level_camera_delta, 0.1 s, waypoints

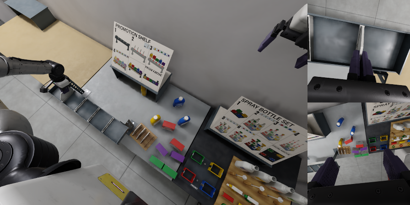R 366 280 261, 0 100 0, 83 0 -57, 94. L -568 718 362, -19 94 -28, -83 0 56, 3. Base. Head 34 69. Camera 1799, 0 93 36, 100 0 0

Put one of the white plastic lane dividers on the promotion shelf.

R500501500 L500501501500500500521 B501500500 E497497
